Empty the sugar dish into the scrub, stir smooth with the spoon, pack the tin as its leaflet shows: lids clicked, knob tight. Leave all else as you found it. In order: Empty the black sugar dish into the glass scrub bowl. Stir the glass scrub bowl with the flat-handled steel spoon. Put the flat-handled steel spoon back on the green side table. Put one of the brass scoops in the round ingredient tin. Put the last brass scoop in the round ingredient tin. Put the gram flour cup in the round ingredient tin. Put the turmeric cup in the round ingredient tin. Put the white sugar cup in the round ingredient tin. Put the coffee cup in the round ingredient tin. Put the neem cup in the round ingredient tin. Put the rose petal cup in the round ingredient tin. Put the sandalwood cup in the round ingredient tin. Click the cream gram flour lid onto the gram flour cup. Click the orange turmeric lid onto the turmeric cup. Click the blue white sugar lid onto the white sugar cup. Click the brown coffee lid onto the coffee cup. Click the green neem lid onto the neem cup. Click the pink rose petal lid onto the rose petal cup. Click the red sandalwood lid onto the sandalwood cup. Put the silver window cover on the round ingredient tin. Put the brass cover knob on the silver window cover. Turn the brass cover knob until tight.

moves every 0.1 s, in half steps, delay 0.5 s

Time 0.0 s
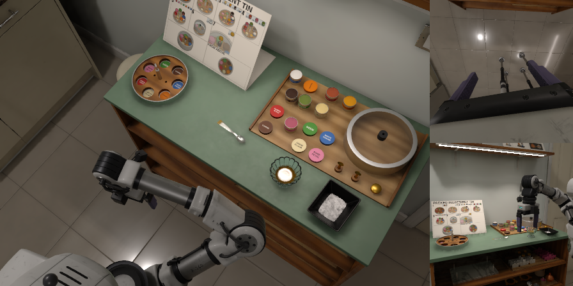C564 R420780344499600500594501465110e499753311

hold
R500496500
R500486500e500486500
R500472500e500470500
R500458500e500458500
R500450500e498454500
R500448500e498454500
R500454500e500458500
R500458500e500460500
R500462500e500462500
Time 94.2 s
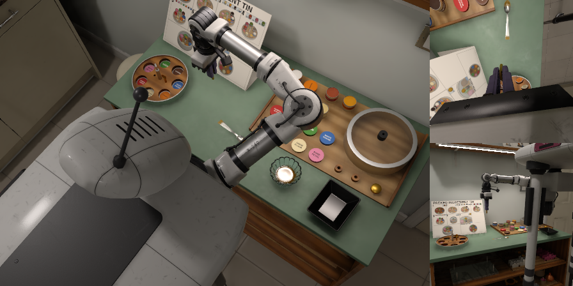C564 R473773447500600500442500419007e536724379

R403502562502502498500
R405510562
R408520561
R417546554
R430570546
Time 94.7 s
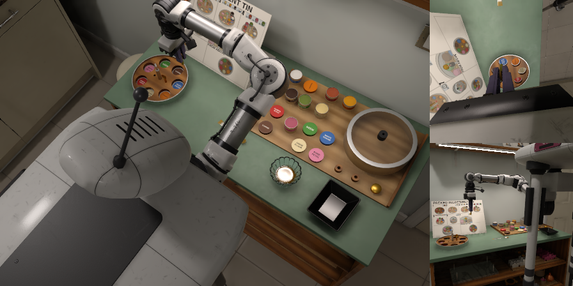C564 R448773463500600500442499419007e517723402

R448592535
R462604524
R476610514
R486610510
R495600505
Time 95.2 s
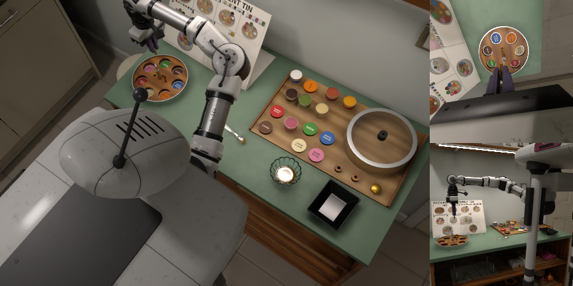C564 R424780479501600500441500419007e493727418

R498580502500498502500
R498546498
hold
hold
hold
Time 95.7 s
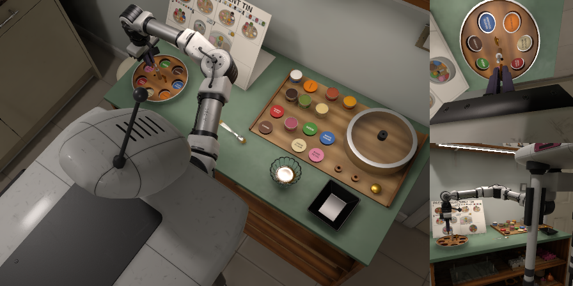C564 R416807484501600500441501420007e484740424

R500500500
R500504502
R500506502
R500508500
R500510500
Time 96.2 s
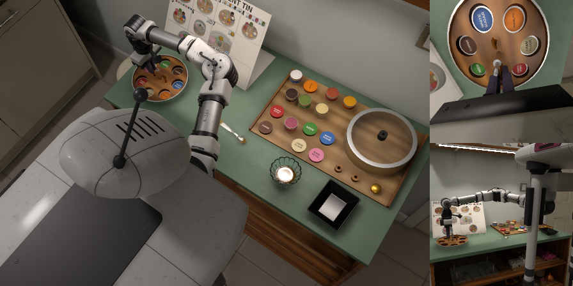C564 R416815484500600500441500419007e484746425

R500512500
R500512500
R500512500
R500512500
R500510500
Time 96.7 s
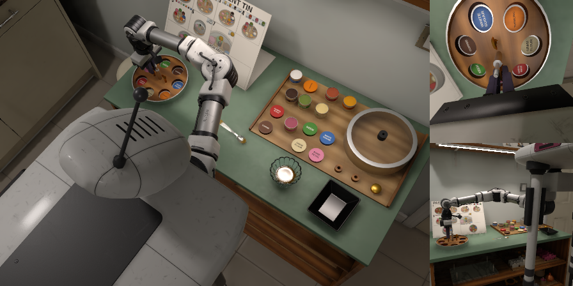C564 R416817484500600500441500419007e483747425

R500506500
hold
hold
R500500500500500500510
R500500500500500500509
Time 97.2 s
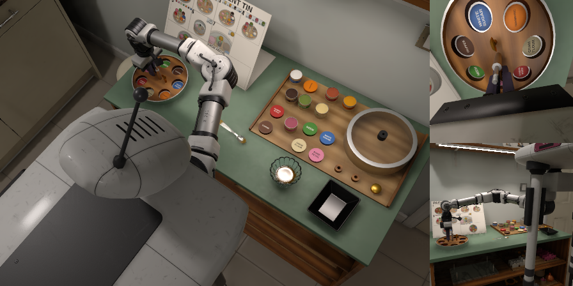C564 R416820484500600500441500419007e483748425

hold
hold
hold
hold
R502496500
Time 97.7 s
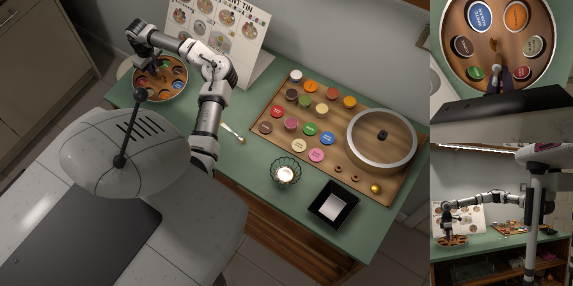C564 R416820484500600500441500419007e483749425

R502468500
R502434500
R506406499500502500500
R515396496500504500537
R536398489500508500500
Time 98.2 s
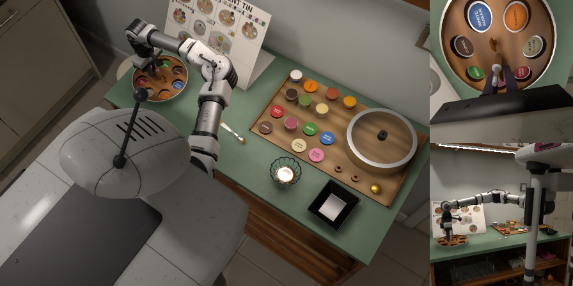C564 R416820484500600500441500419016e483749425

R559412483500514500500
R583438474500518500500
R600466469498520500500
R608486466498522500500
R608498466498524500500
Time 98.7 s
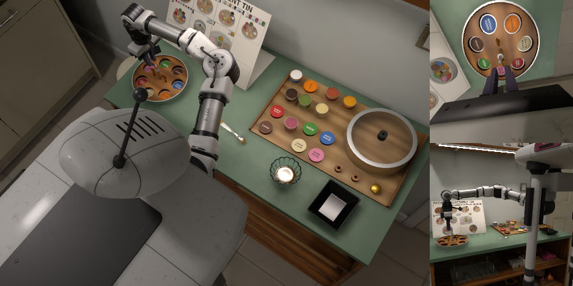C564 R418800484500600501440500420016e485740424

R609500464500524500500
R611500464500524500500
R611500464498524500500
R610500466498524500500
R608500466500524500500
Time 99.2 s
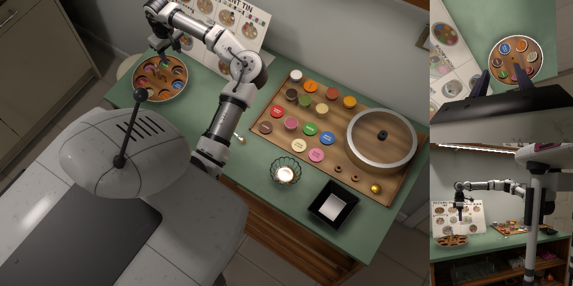C564 R442788476500600500427500432053e504730414

R608500466500522500500
R611500464498522500500
R611500464498524500500
R609500464498524498500
R608500466500524498500
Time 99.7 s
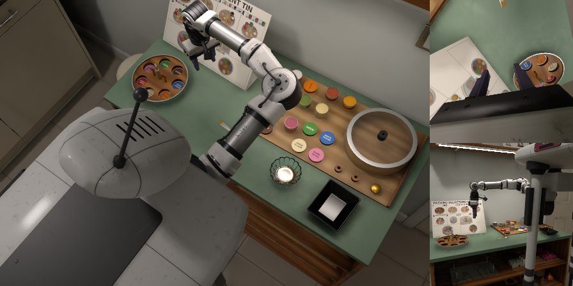C564 R471789467500600500414500450053e525728397

R610500466500524500500
R610500466500522500500
R610500466498522500500
R608500466498524500500
R608500466500524500500
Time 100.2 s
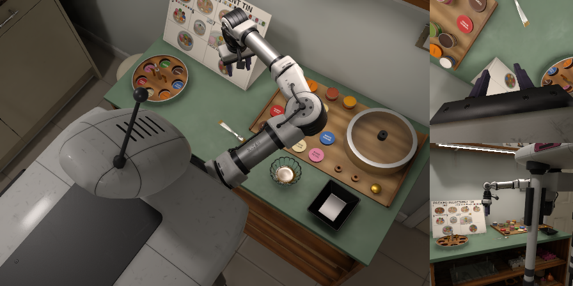C564 R500789457500600500405500469053e538727377

R611502464500524498500
R611502464500524498500
R608504466500522500500
R604520467500522500500
R596542470500520500500
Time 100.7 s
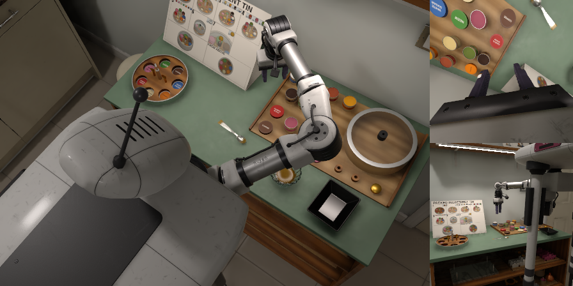C564 R529788448500600500401500490053e545728361

R576570477500516498500
R553592484500512498500
R528596492
R513582496500502500500
R502548498
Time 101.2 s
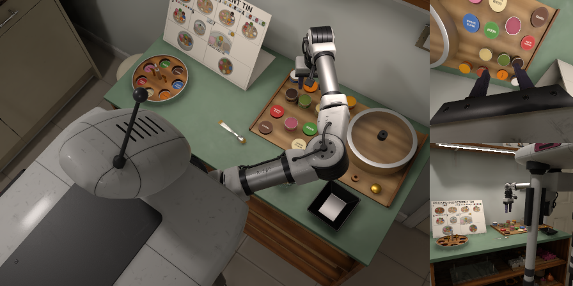C564 R557791439500600500401500511053e548730349

R500518500
hold
hold
R502512498
R503526494
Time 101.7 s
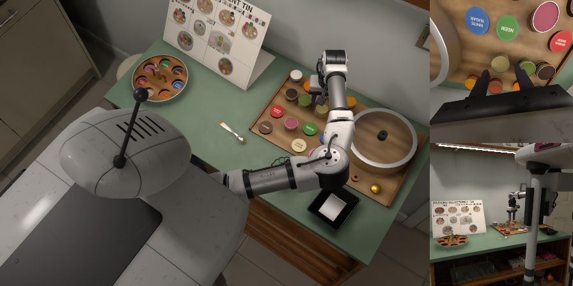C564 R568813435500600500402500518053e550741348

R501532494
R500530498
R500518502
hold
R500500500
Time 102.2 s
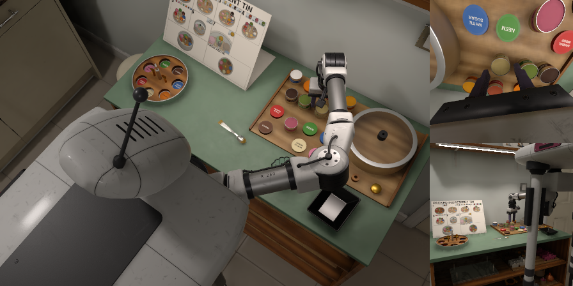C564 R568815435500600500402500518053e551743348

R500500498500500500478
hold
R500500500
hold
hold
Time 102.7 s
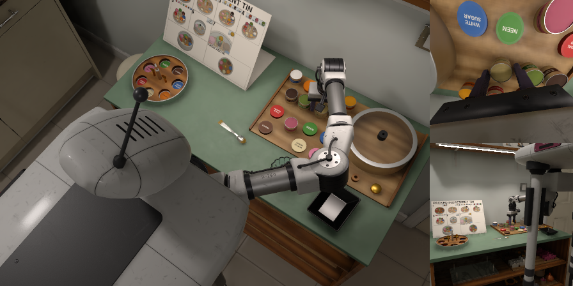C564 R568820435500600500402500518053e551746348

hold
R500494500
R496464501
R486430500
R463412502
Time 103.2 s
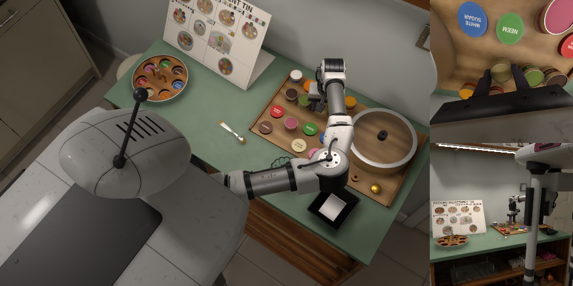C564 R568820435500600500402500518043e551746348

R439416503
R416432505498500500500
R402450505
R394468506
R390480507
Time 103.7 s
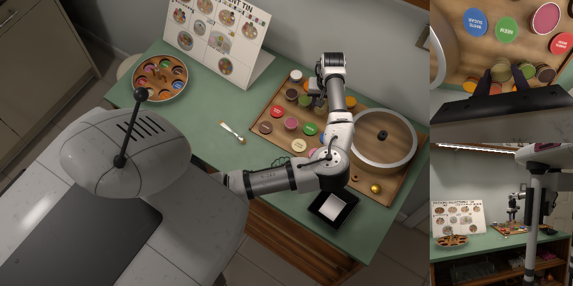C564 R566811435500600500402500518043e550742347

R387488509
R386494507
R386498507
R387498509
R387498513e486492550
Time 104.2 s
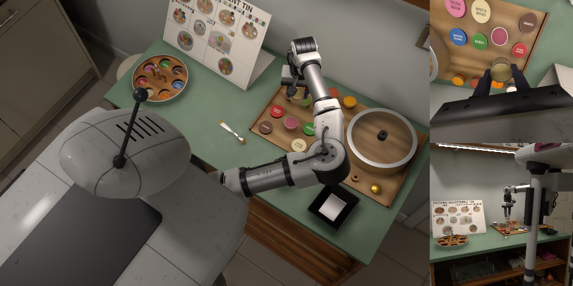C564 R542797436501600500402501518043e548730347

R386500515e491516557
R388500515e490528567
R390500518e481518574
R390500520
R389500523502500500500
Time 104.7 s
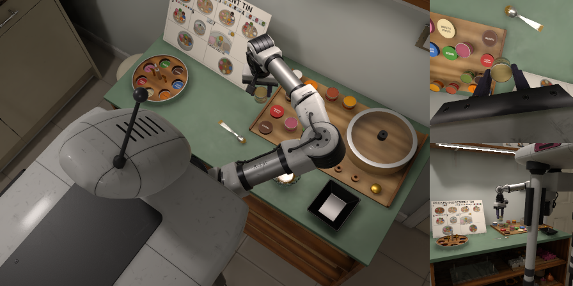C564 R512796439501600499402501518043e545725355

R389500525
R391500526
R391500528
R390500530
R392500534
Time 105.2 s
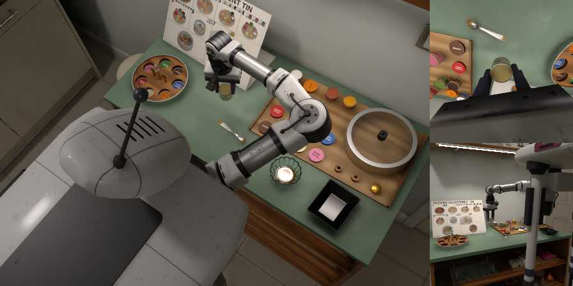C564 R482796444500600499402501518043e540728373

R394502534
R394506534
R392510534
R394520534
R398530533
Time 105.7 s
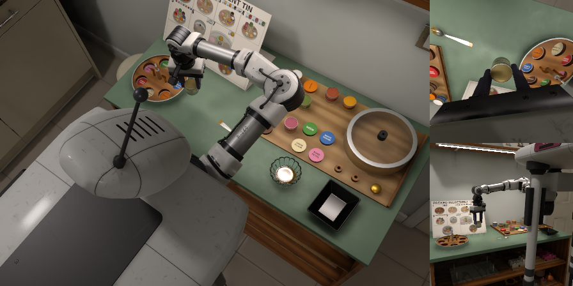C564 R453796451500600499402500518043e526727395

R408550530
R423564525
R451570515
R479564507
R496540501
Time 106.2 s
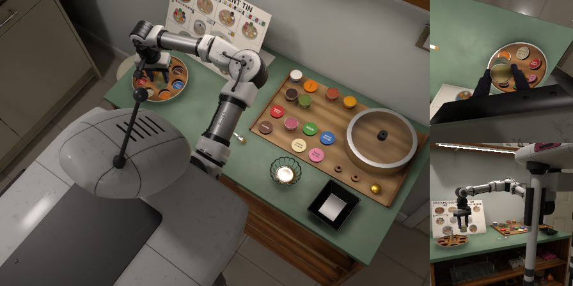C564 R425799461500600499402500518043e504729413

R500514500500500500500
hold
hold
R500502500
R500508500
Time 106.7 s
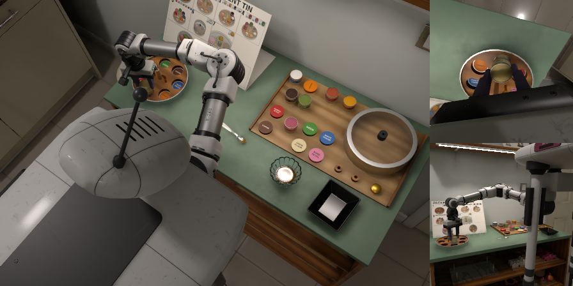C564 R411815465500600499402500518043e488738422

R500514500
R500516500
R500518500
R500518500500500500510
R500510500500500500507
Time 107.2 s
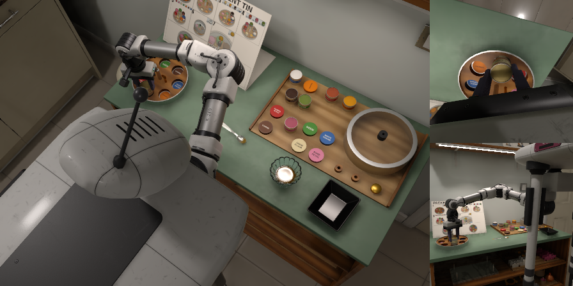C564 R411816465500600499402500518043e488739423

hold
R500500500
hold
hold
R502494500
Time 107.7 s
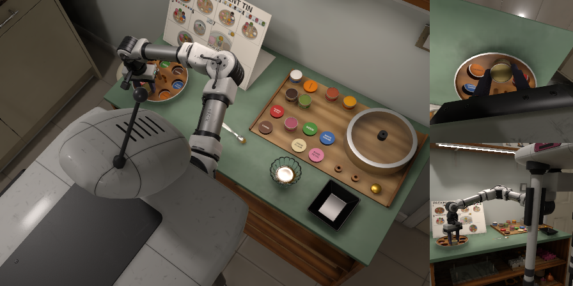C564 R411820465500600499402500518043e488741423

R508468499
R522440499500498500503
R553434500500494500500
R585448499500490500500
R606466498500488500500
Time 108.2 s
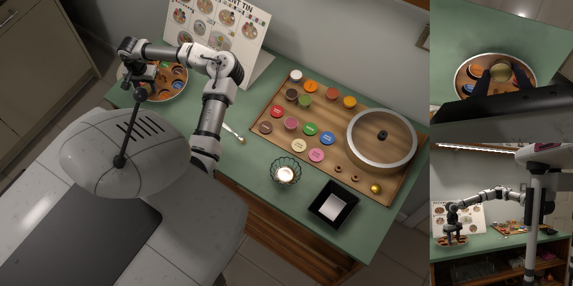C564 R411820465500600499402500518050e488742423

R610478497500488500500
R611488499498488500500
R611492499498488500500
R612496497500488500500e573506446
R612498497500488500500
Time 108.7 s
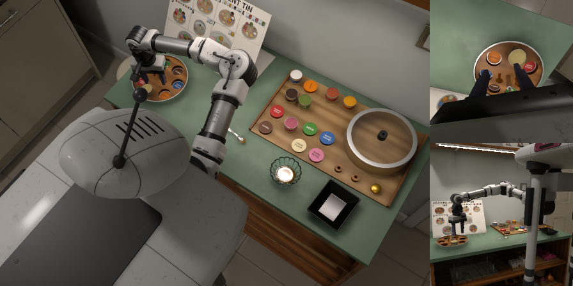C564 R424807465500600500401500513053e497735418

R614500497500488500500
R612500497500488500500
R612500495498488500500
R612500493498488500500
R611500491500488500500
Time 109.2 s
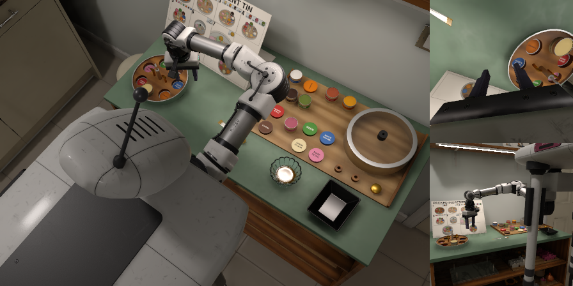C564 R454804464500600500400500502053e518733405

R611500489500488498500
R611500489500488498500
R611500487500488500500
R612500485500488500500
R612500485500488500500
